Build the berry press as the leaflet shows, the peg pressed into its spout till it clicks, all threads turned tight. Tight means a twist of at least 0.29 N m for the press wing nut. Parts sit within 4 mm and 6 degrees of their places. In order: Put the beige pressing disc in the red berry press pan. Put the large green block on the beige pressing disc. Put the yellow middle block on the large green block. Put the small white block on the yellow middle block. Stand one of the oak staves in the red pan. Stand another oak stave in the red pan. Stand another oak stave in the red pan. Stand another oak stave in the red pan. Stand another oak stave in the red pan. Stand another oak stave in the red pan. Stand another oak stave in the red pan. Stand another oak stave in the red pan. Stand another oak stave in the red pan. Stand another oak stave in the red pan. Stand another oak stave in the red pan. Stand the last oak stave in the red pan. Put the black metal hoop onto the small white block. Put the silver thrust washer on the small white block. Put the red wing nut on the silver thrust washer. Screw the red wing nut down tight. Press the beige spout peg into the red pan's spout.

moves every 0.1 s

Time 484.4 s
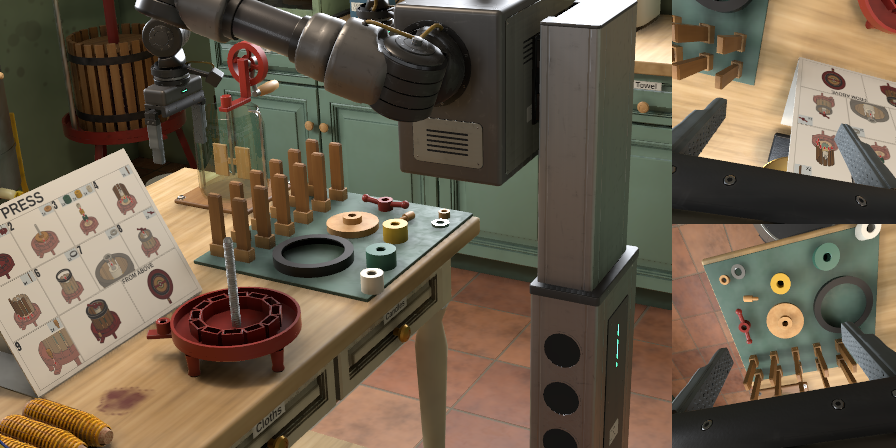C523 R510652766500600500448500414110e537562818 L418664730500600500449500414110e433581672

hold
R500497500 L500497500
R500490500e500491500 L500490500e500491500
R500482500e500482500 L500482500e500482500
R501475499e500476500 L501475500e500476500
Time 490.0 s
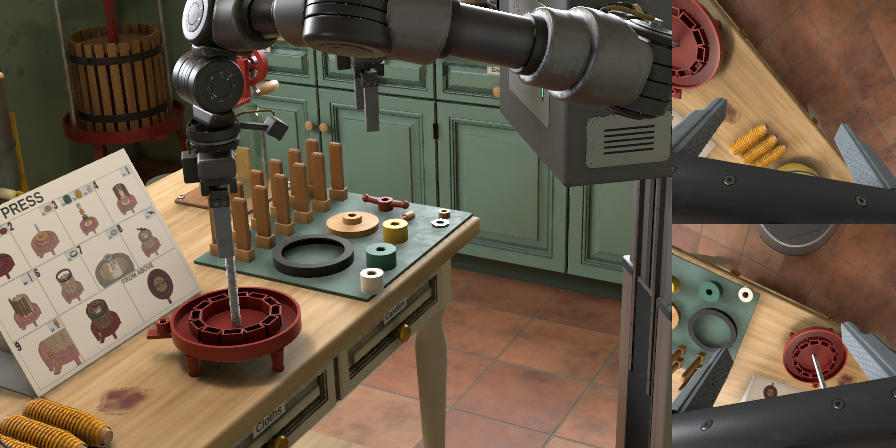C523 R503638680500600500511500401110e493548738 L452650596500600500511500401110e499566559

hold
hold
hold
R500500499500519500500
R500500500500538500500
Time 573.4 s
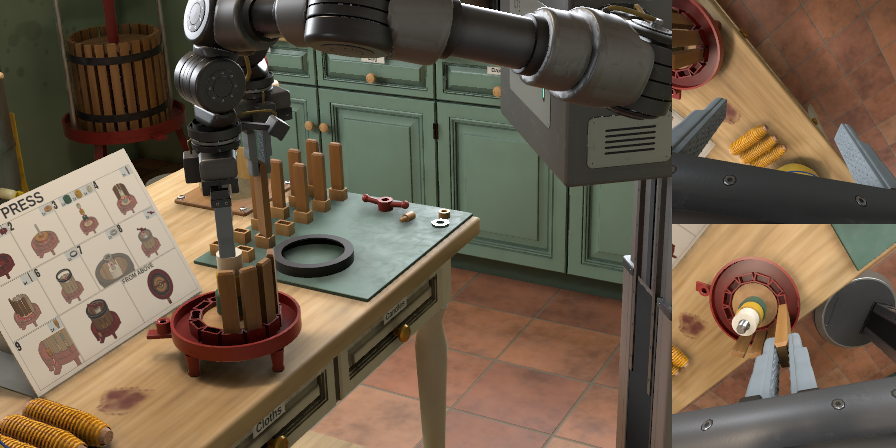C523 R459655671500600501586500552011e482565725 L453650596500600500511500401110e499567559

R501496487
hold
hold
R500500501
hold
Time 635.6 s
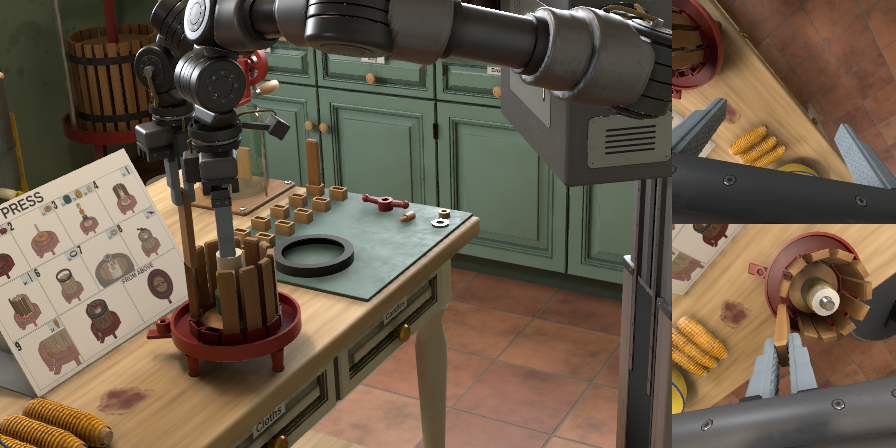C523 R430659652500600500586500551011e482577686 L453650596500600500511500401110e499567559

R500540500
R501545500
R500543499500500500500
R500535500
R500526500
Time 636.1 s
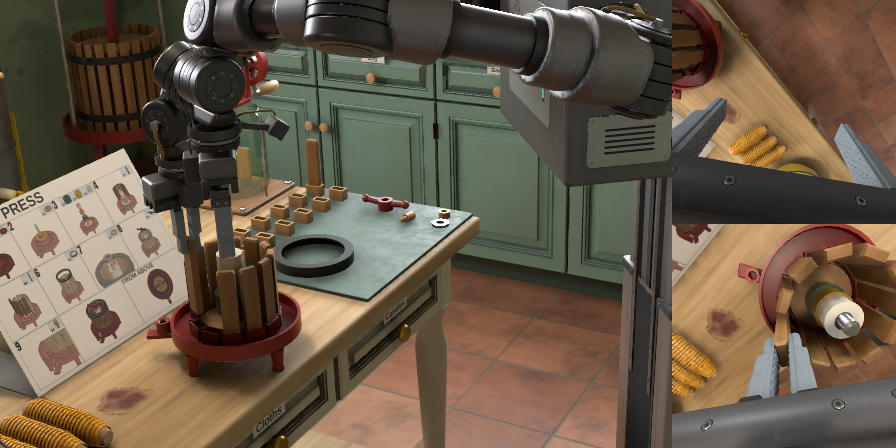C523 R430680652500600500586500551011e480591685 L452650596500600500512500401110e499567559

R500518500
R501514500
R500512500
R501513500
R500514499
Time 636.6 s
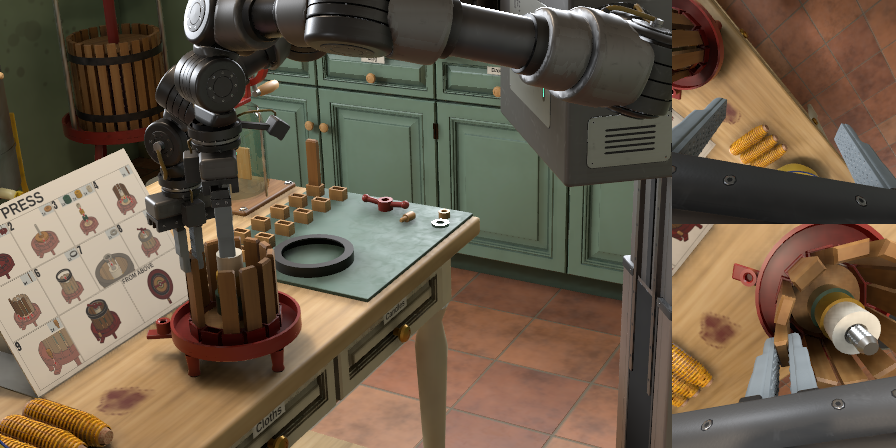C523 R430687652500600500586500551011e481597684 L453650596500600500511500401110e499567559

R500513500500500500523
R500508500
hold
hold
hold
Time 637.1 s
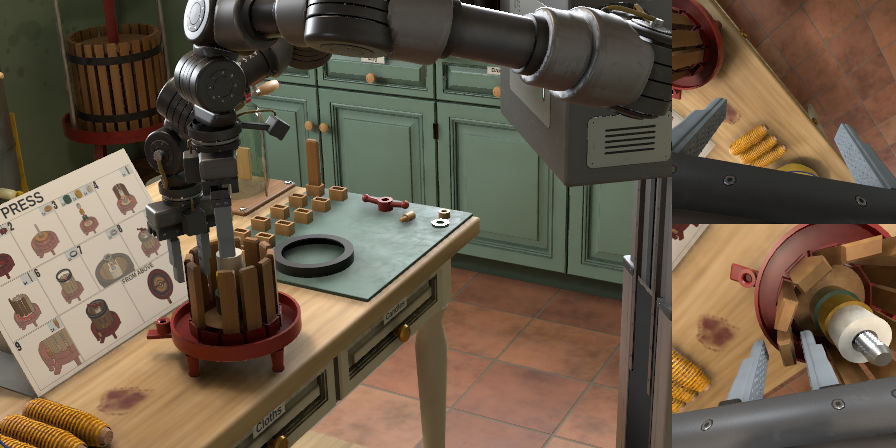C523 R430690652500600500586500551034e481600683 L453650596500600500511500401110e499567559

hold
hold
hold
hold
hold
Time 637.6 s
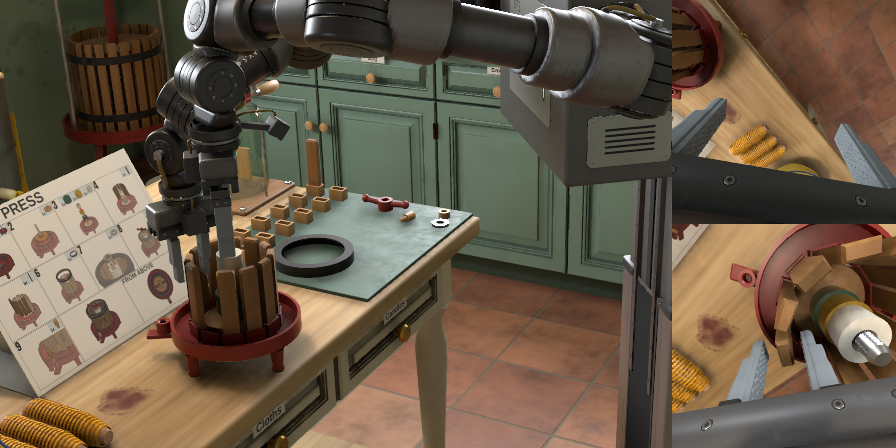C523 R430690652500600500586500551034e481600683 L453650596500600500511500401110e499567559

hold
hold
hold
R500489500
R501477501
R501464506
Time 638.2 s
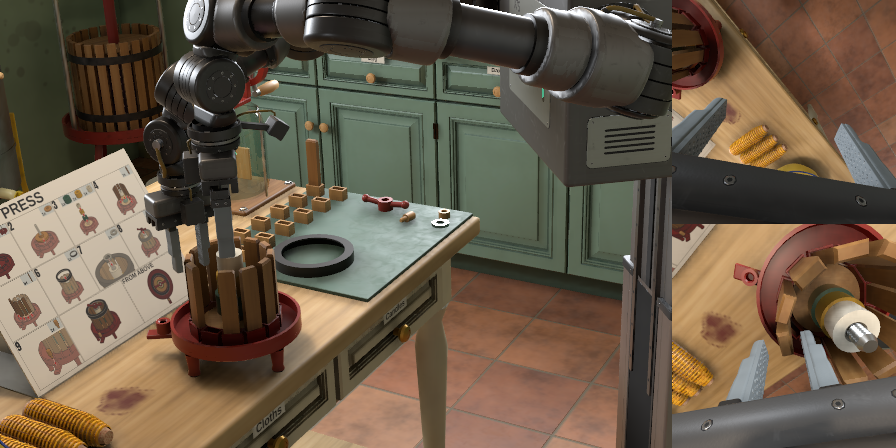C523 R430684652500600500586500551034e481596684 L452650596500600500511500401110e499567559

R503459513
R505465527500499500500e491463541
R509479541500497500500
R511494553500495499500
R511502557500495499500
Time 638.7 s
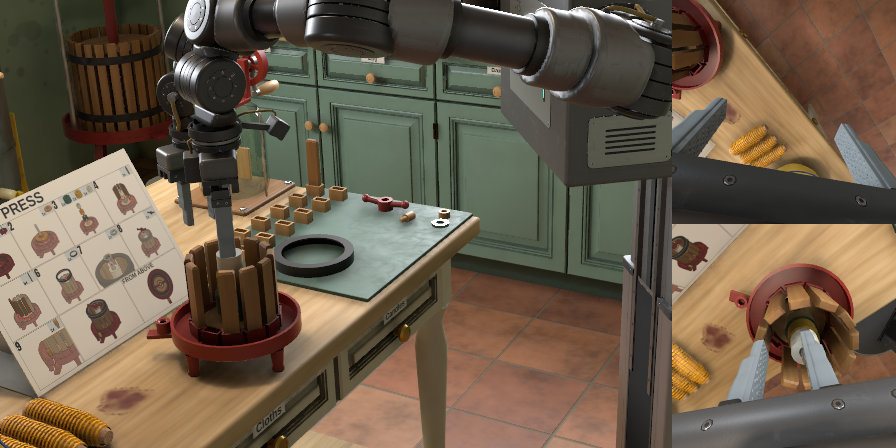C523 R435673670500600500584500555034e477581706 L453650596500600500511500401110e499567559

R511507559500496499500
R511506557500496500500
R512506557500495500500
R513506558500495500500e509495554
R512507558500496499500e511497550
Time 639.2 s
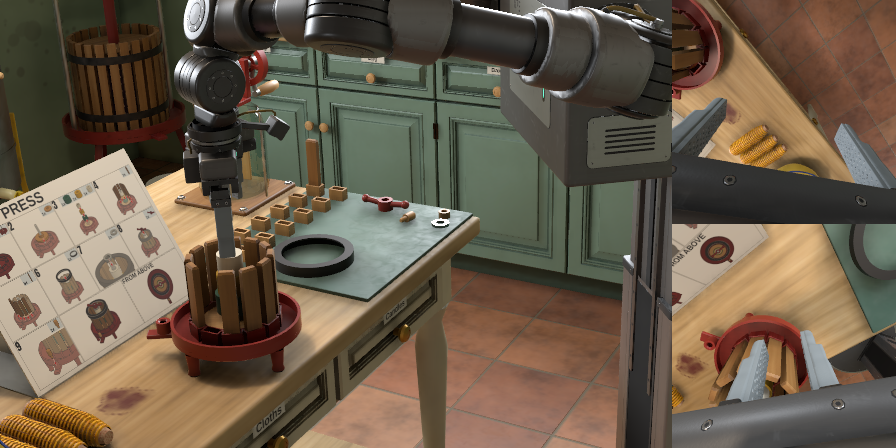C523 R442676699499600500579500561034e480580736 L453650596500600500512500401110e499567559

R512507558500496499500e513498547
R511507557500496500500e516505550
R511507558500496500500e518509549
R512506558500495500500e520508546
R512506559501495500500
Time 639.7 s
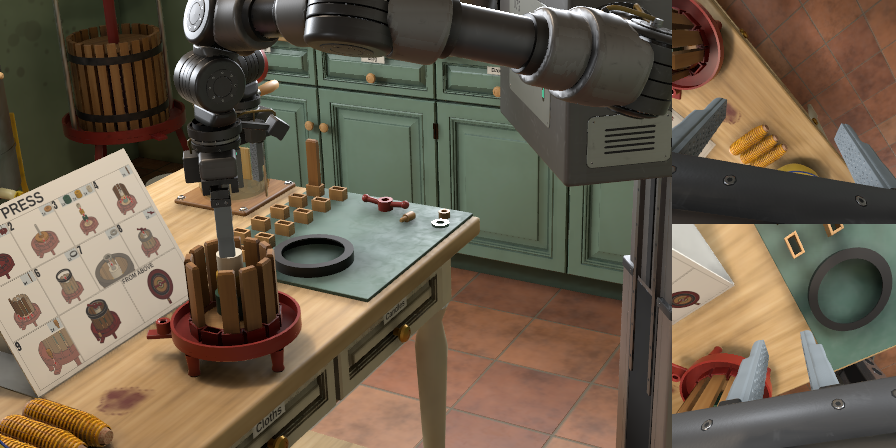C523 R449679728500600500574500567034e490582761 L452650596500600500511500401110e499567559

R512506558501496500500e523508540
R512507558500496500500e526513541
R512507557500496500500e527511538
R511506559500496500500e527505533
R511506558500495500500e526507529
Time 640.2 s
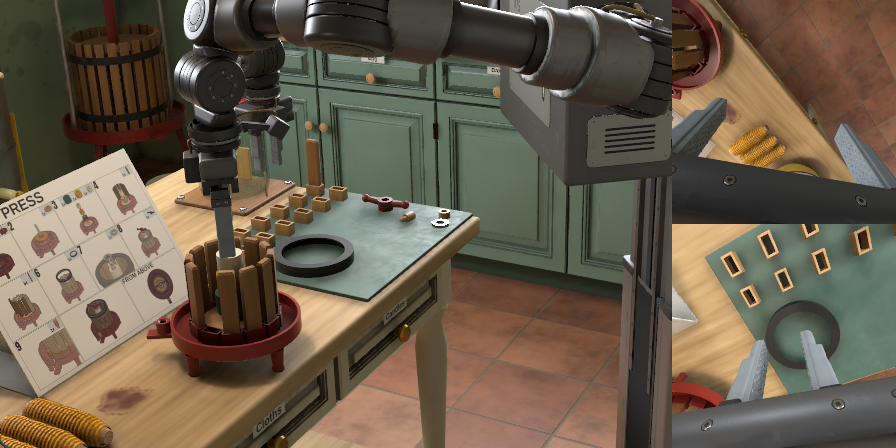C523 R456683758500600500569500573034e504586780 L453650596500600500511500401110e499567559

R511506557500495500500e526512527
R512507557501496500500
R512507558501496500500
R511506558500496500500
R512506558500496500500
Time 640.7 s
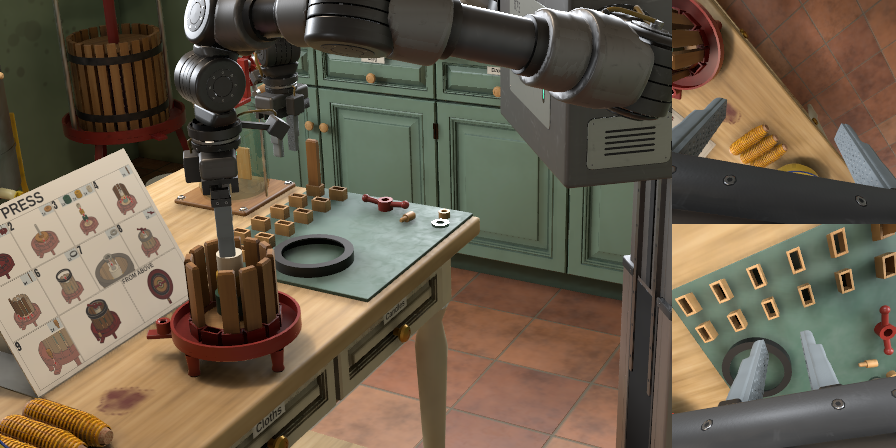C523 R463686787500600500563500578034e517590791 L453650596500600500511500401110e499567559

R512506557500496500500
R511506557501495500500
R511506557501495500500e509513507
R511506557501496500500
R511507555500496500500
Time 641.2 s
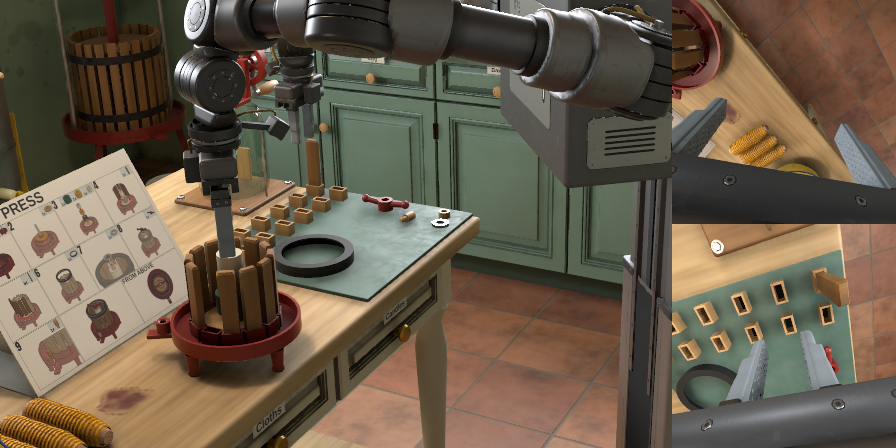C523 R471690816500600500557500582034e523595795 L453650596500600500512500401110e499567559

R510506551500496501500
R507504540501497501500
R505502528501498500500
R502501514
hold
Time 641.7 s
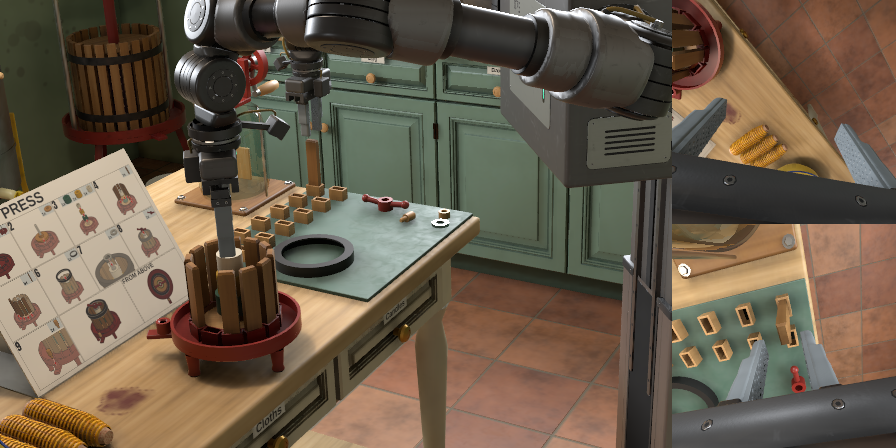C523 R474691831500600500553500585034e519599793 L452650596500600500511500401110e499567559

hold
hold
hold
R501510500
R500519500
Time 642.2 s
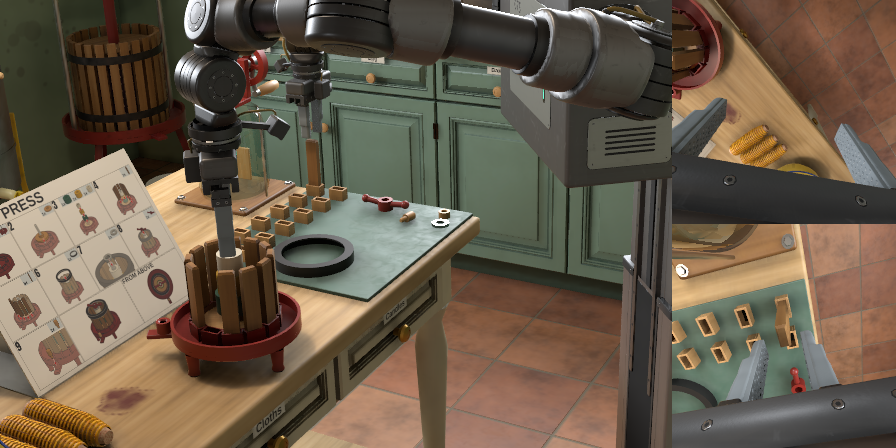C523 R475694831500600500553500585034e519600793 L453650596500600500511500401110e499567559

R500523500
R499519500500500500466
R500511500
R500504500
hold
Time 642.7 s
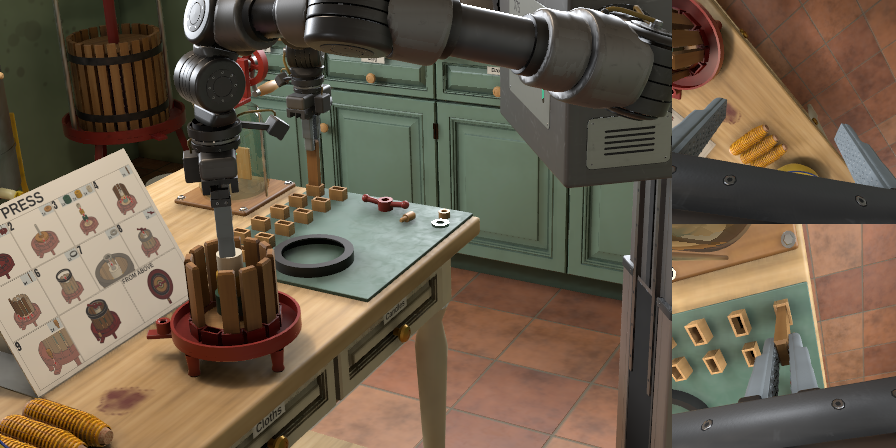C523 R474700831500600500553500585011e517605791 L453650596500600500511500401110e499567559

hold
R500500500
hold
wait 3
R500489500
R500477498
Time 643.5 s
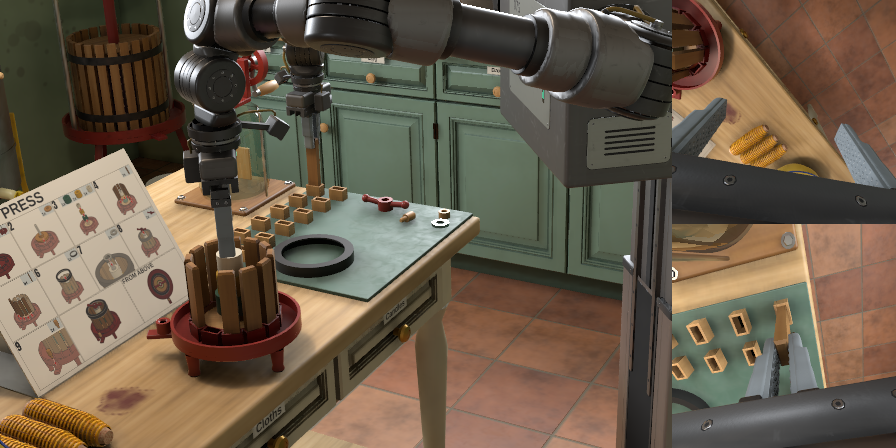C523 R474698831500600500553500585011e517605791 L452650596500600500511500401110e499567559

R498468491
R495466482
R489472467500499500500
R484480454
R481485446
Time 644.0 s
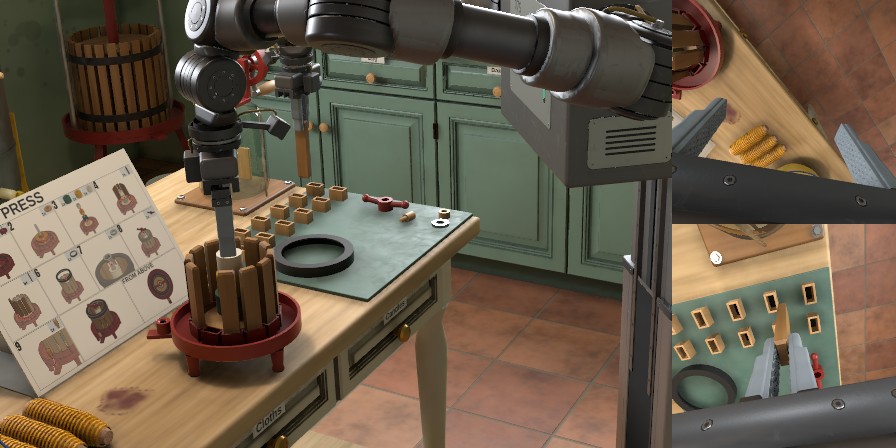C523 R468684816500600501552499585011e522595794 L453650596500600500512500401110e499567559

R481486444
R481486444
R481486443
R481486444
R481486444e479487482
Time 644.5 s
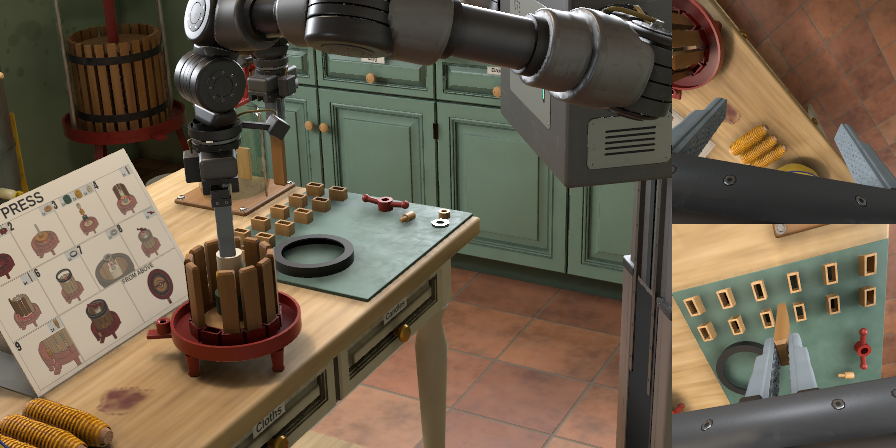C523 R457677788500600501552500585011e516591790 L453650596500600500512500401110e499567559

R481486444499499500500
R482486444e477484477
R484486444e477484475
R485485443
R487486443
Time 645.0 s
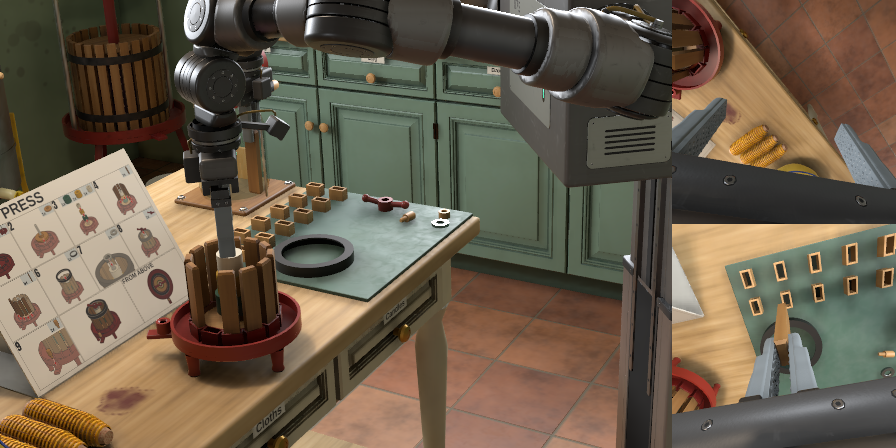C523 R447670760500600500552500586011e504583779 L453650596500600500511500401110e499567559

R488486442500499500500e477485468
R489486442e478484466
R491485442e479487465
R492486441e481489464
R493485441e482484460
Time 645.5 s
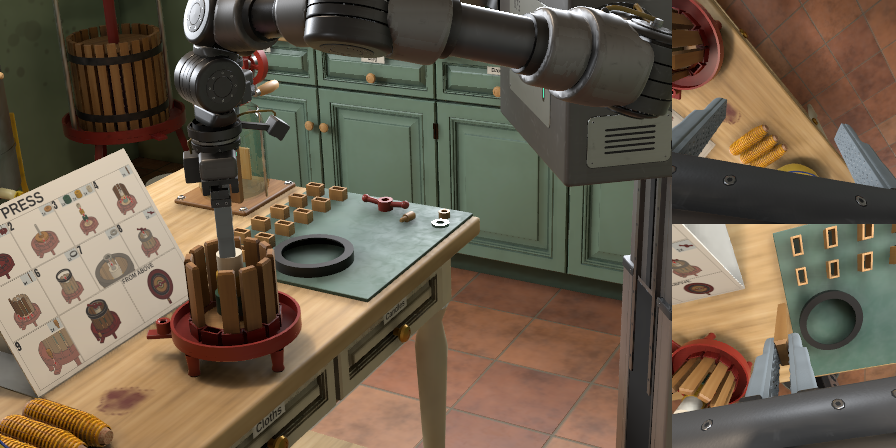C523 R441663731500600500551500586011e492577763 L453650596500600500512500401110e499567559

R494485441e484483458
R496486442500499500500
R498486442
R499486441e490488455
R500486441e493484452
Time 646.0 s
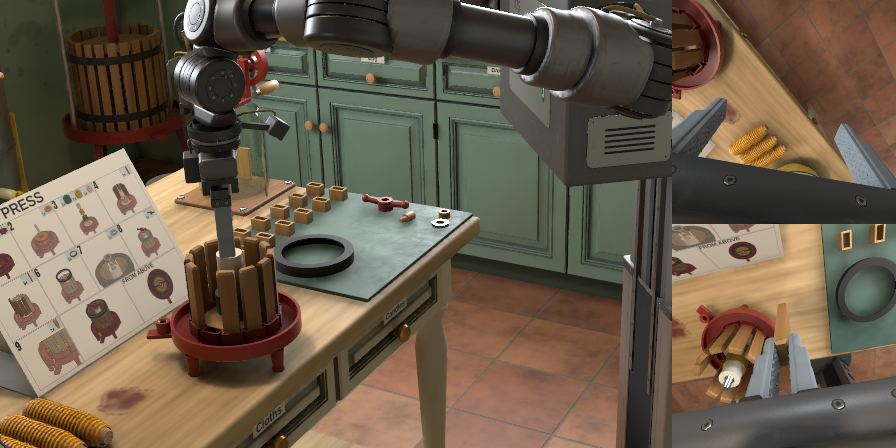C523 R438656701500600501550500586011e484570741 L452650596500600500511500401110e499567559

R501486441e494487451
R501485441e496492452
R502486441499499500500e497495449
R502486441e502491447
R502486442e506489444
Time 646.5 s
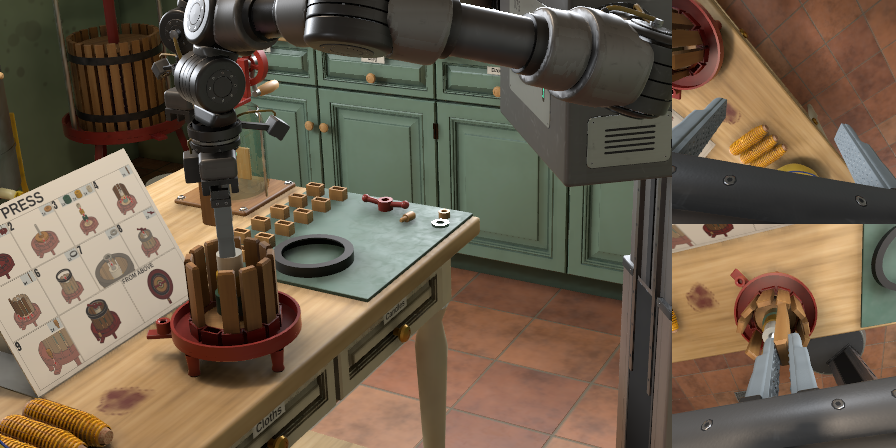C523 R437649672500600500550500587011e481565715 L452650596500600500512500401110e499567559

R502486441
R502490444
R502501452
R501514463
R500522478
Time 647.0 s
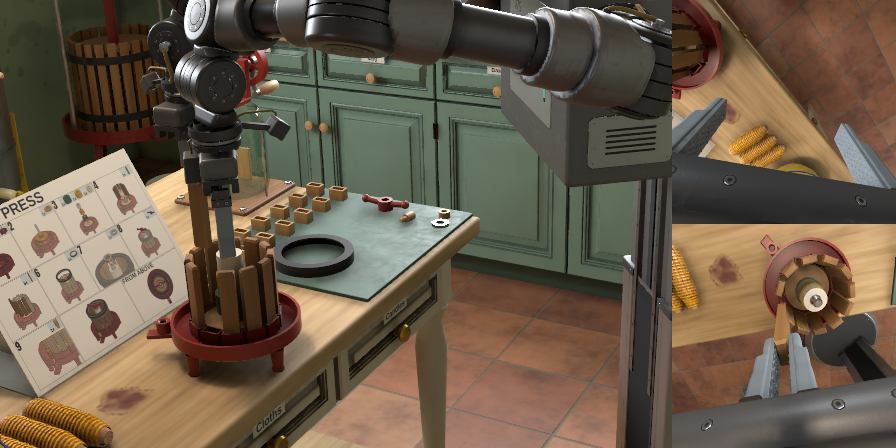C523 R436650647500600500550500587011e484567689 L453650596500600500512500401110e499567559

R500522491
R500514499
hold
hold
hold
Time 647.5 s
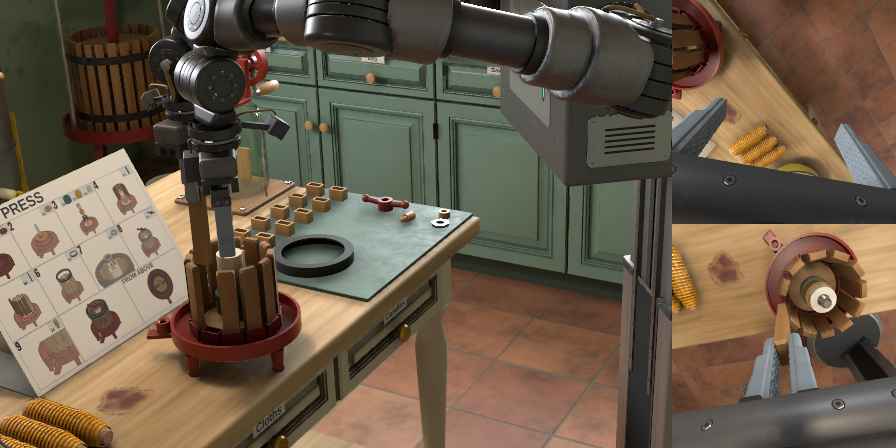C523 R436654646500600500550500587011e483572687 L453650596500600500511500401110e499567559

hold
R500509500
R500520500
R500532500
R500540500501499500500
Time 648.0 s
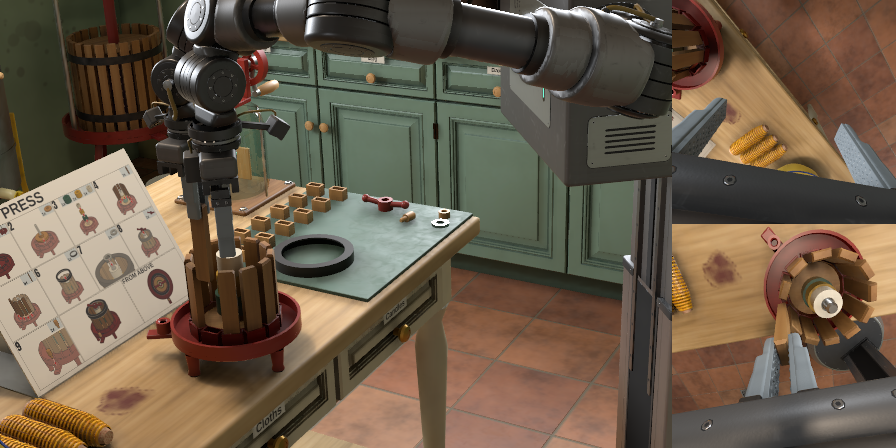C523 R436664646500600500550500587011e482576686 L453650596500600500511500401110e499567559

R501544500
R501543500500500500500
R500536500
R500526500
R500518500
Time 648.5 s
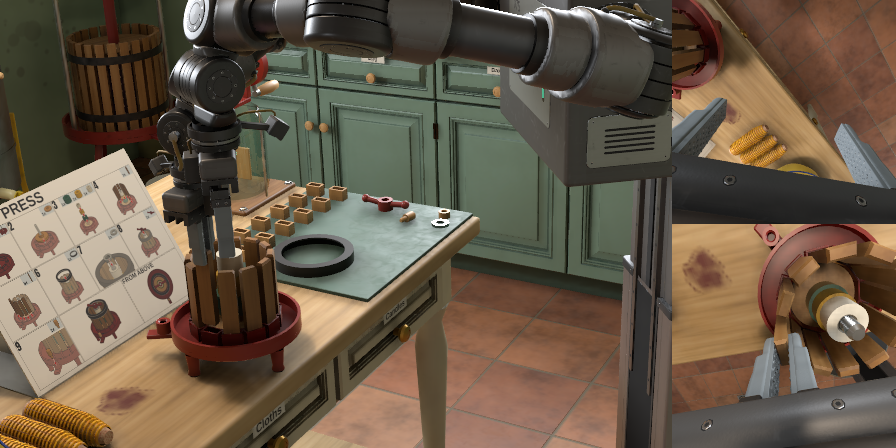C523 R436682646501600500549500587011e481590685 L452650596500600500511500401110e499567559

R500513500
R500513500
R501513500
R500514500
R500512500500500500523
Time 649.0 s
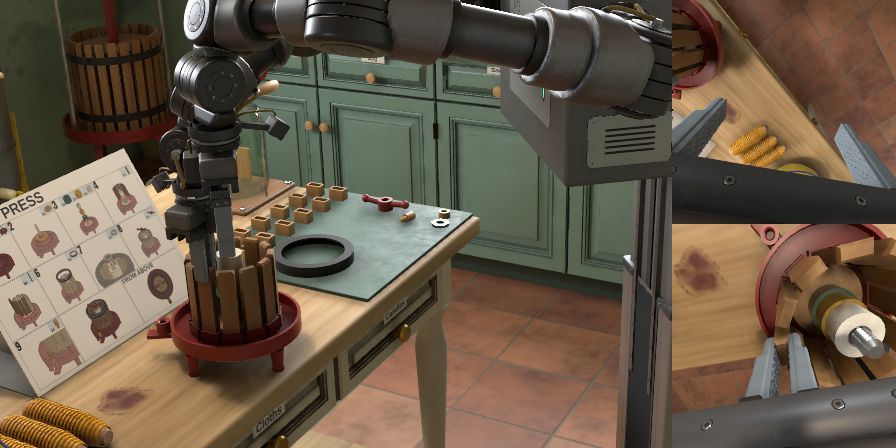C523 R436689646500600500549500587011e481595684 L452650596500600500511500401110e499567559

R501508500
hold
hold
hold
hold
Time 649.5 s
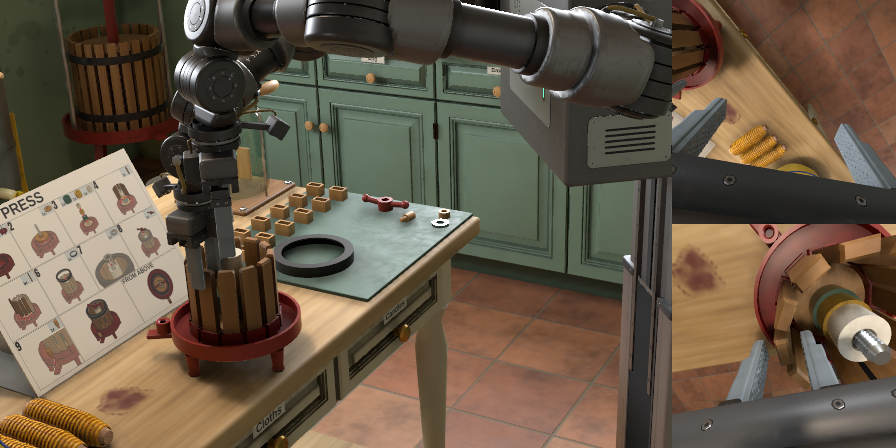C523 R437690646500600500549500587034e481596683 L453650596500600500511500401110e499567559

R500489500
R500476501
R500461502
R502453505500500500540
R506456515500500500540e497460524
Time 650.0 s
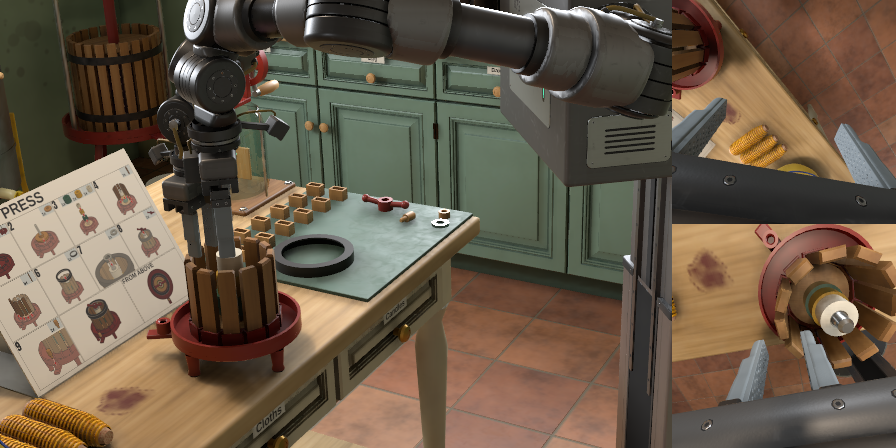C523 R437674647500600500549500587036e480586687 L453650596500600500511500401110e499567559

R510467528500500500540e494466537
R514486541500500499540
R516503550500500499528
R517514554
R517518553
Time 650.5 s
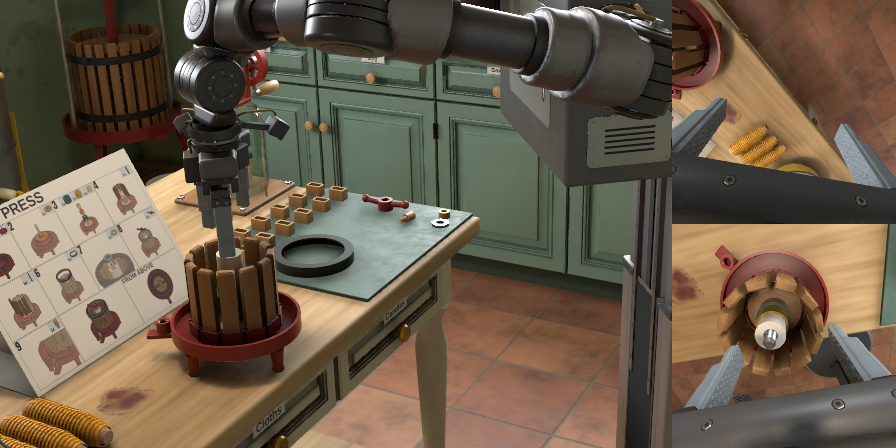C523 R445672669500600500549500587086e478577712 L452650596500600500511500401110e499567559

R518519552
R518520552e502507551
R518520552e505507549
R518520553e508507549
R518520554e511508550
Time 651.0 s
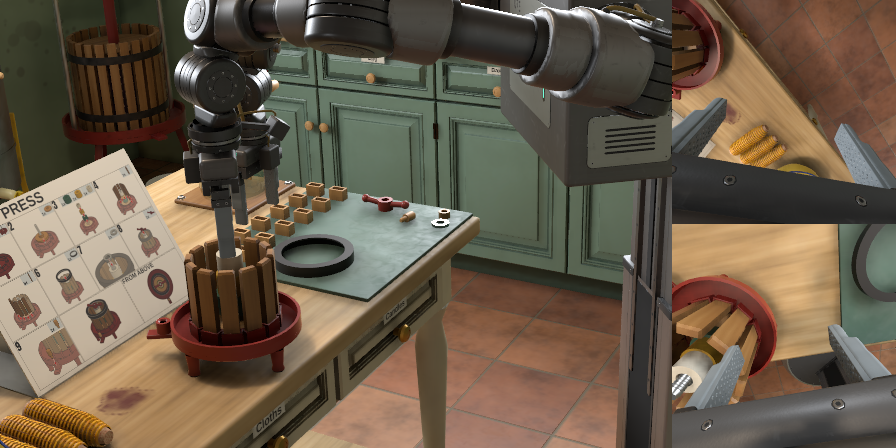C523 R456682695500600500549500587086e481581739 L453650596500600500512500401110e499567559

R518520554
R518519552
R519520553500500500500e519519550
R518519552e522522549
R518520553e527526551
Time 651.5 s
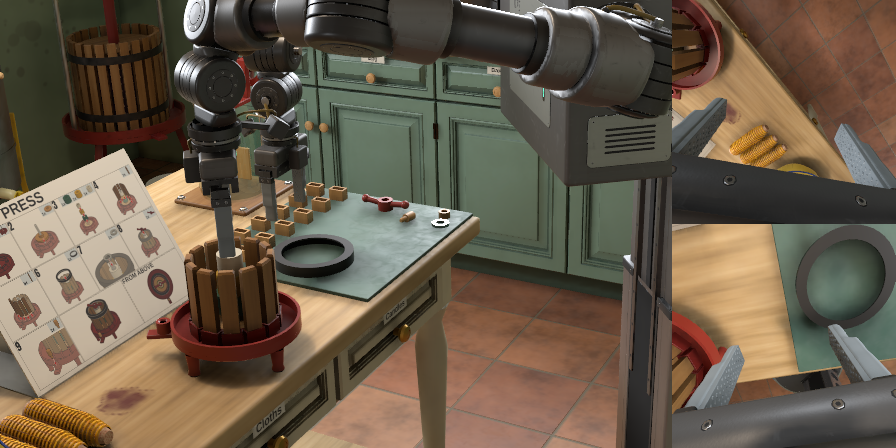C523 R466692722500600500549500587086e491588763 L453650596500600500512500401110e499566559

R517521553
R517523551
R514529542
R511535532e518524520
R507533519e511525511
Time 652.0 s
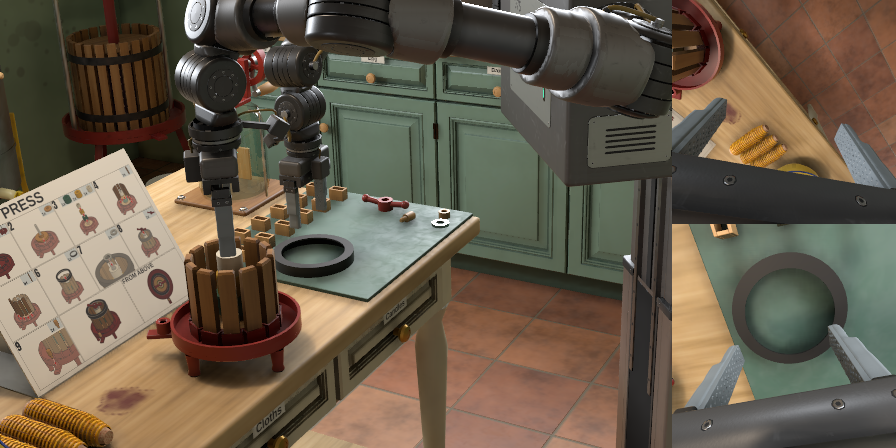C523 R474707743500600500549500587086e504599780 L453650596500600500512500401110e499567559

R503525508
R500514501
hold
hold
hold
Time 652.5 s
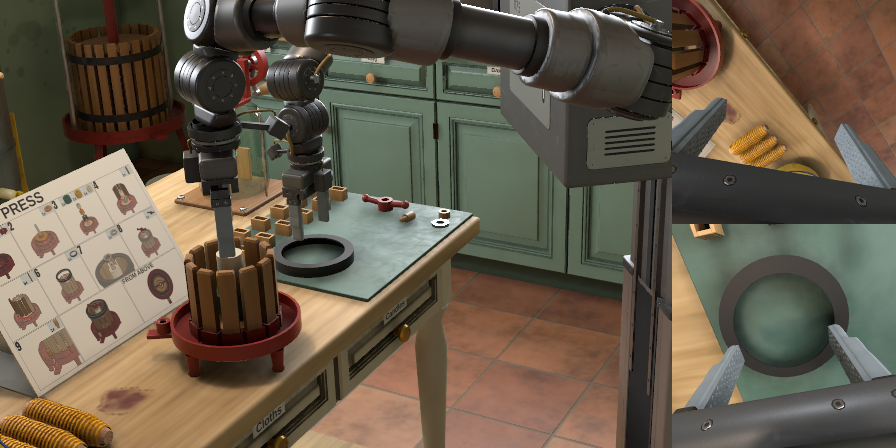C523 R474712744500600500549500587086e505604781 L453650596500600500511500401110e499567559

hold
R500507500
R500516500
R500523500
R500524500
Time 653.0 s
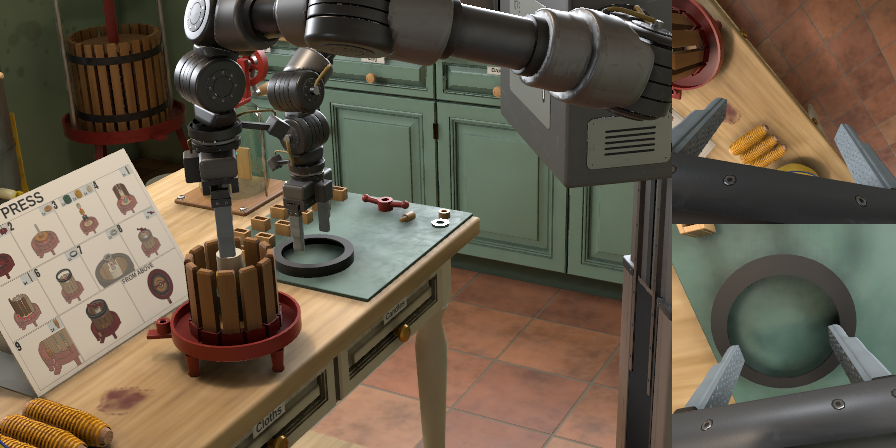C523 R474718744500600500549500587086e504608780 L453650596500600500511500401110e499567559

R500520500
R501515500500500501524
hold
R500502500
hold
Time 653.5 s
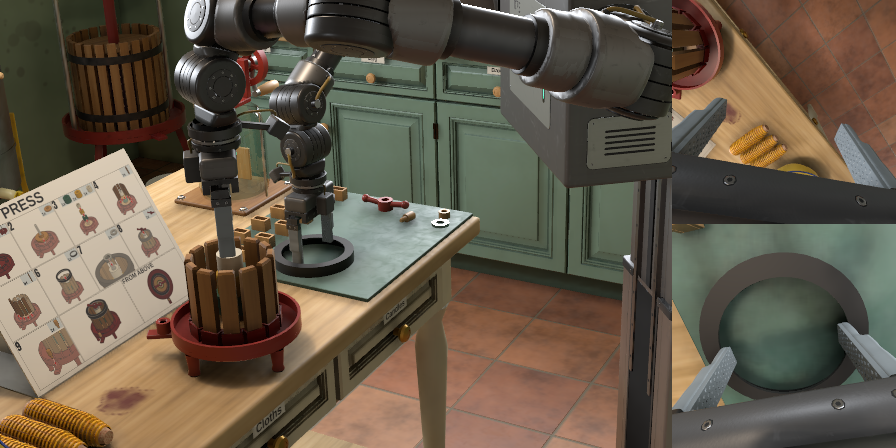C523 R474723744500600500549500587103e503612778 L453650596500600500511500401110e499567559

hold
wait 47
R500489500
R500477500
R499461497500500500500
R499451494e501470505
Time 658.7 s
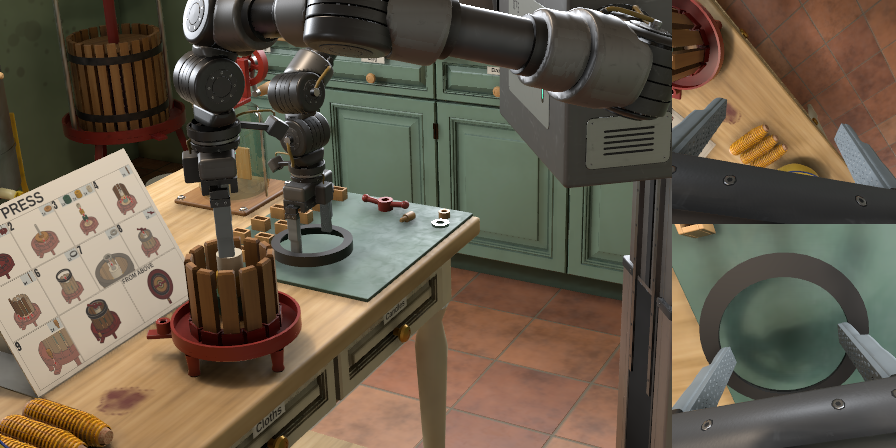C523 R474716744500600500549500587104e505607780 L452650596500600500511500401110e499567559

R496446485500498500500
R493448475500496500500
R490457464500494500500
R486463456500492499500
R485470451500490499500
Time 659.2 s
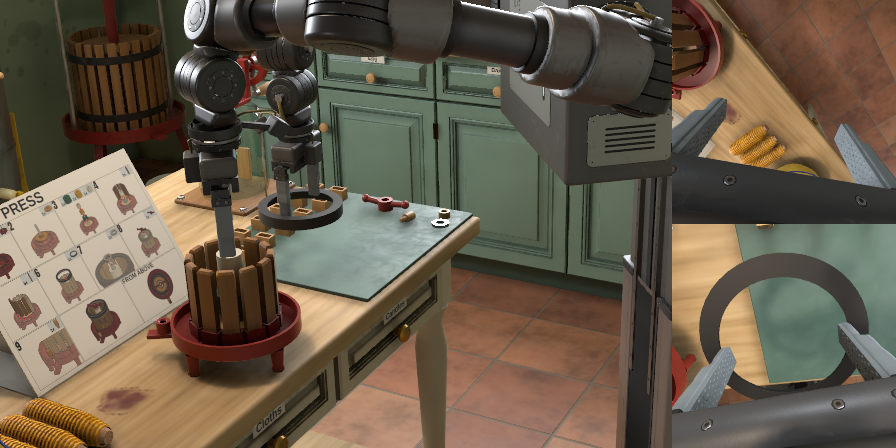C523 R470693731500600500542500591104e499594775 L453650596500600500512500401110e499566559

R484473448500490500500
R485475447500491500500e475483457
R485476448500491500500e477482454
R485475449500491500500
R485475449500491501500
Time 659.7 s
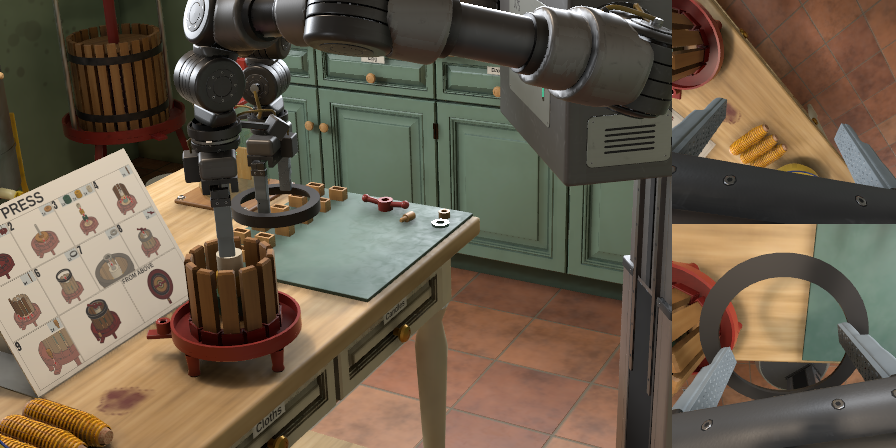C523 R460680705500600500527500596104e486586754 L452650596500600500511500401110e499566559

R485476448500491501500
R485476448500491500500e489477447
R484475447500491500500e493472446
R484475449500491500500
R485476450500491500500
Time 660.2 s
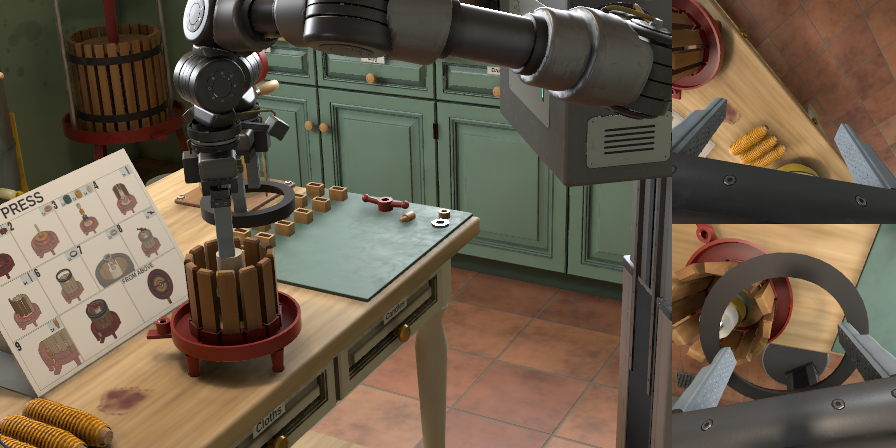C523 R451669679501600501511499599104e479576728 L452650596500600500511500401110e499567559

R486480452500491501500
R488494459499492501500
R491508469499494501500
R495517483500497500500
R497518493
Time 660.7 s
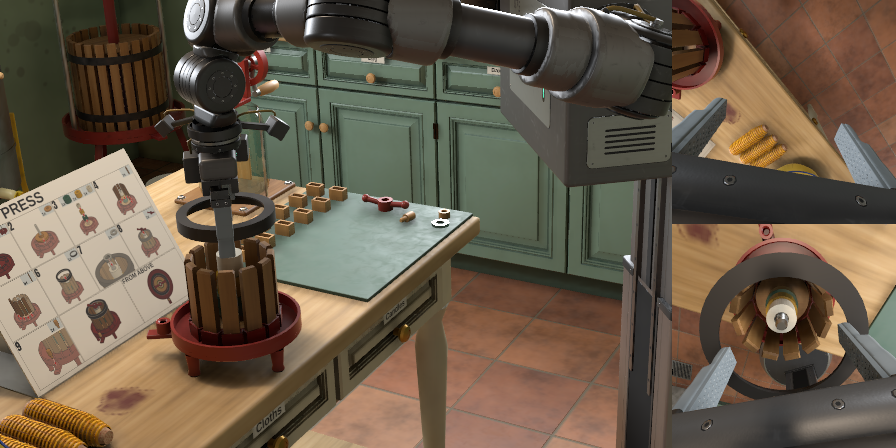C523 R445668661500600500499500600104e478578708 L452650596500600500512500401110e499567559

R499512499
hold
hold
hold
hold
